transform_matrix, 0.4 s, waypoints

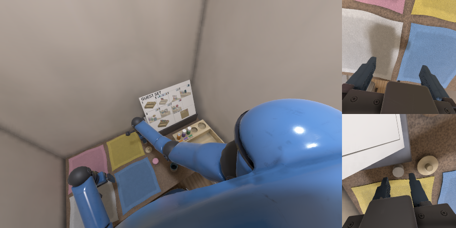R 583 -64 68, 0 0 -100, -100 -1 0, 42. L 377 237 150, 0 0 -100, 1 -100 0, 94. Base. Camera 96 -38 916, 55 -31 -78, -49 -87 0
right matrix: 0.010 -1.000 0.000 0.583 -1.000 -0.010 -0.001 -0.064 0.001 0.000 -1.000 0.068; gripper: 0.042
left matrix: 1.000 0.008 0.000 0.377 0.008 -1.000 0.002 0.237 0.000 -0.002 -1.000 0.150; gripper: 0.094
base: 0.000 0.000 0.000

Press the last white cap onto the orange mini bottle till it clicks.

right matrix: 0.010 -1.000 0.001 0.584 -1.000 -0.010 -0.001 -0.064 0.001 -0.001 -1.000 0.065
left matrix: 1.000 0.008 0.000 0.377 0.008 -1.000 0.002 0.237 0.000 -0.002 -1.000 0.147
